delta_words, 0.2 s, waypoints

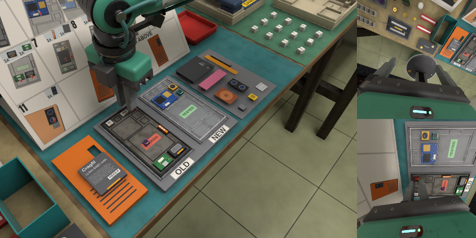R -100 423 400, 1 100 0, 84 -1 -55, 14. L -195 233 47, 0 100 0, 49 0 87, 110. Camera 467, 1 77 64, 100 -1 0

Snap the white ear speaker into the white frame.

R left 12 down 4 near 8 cw 10 L right 0
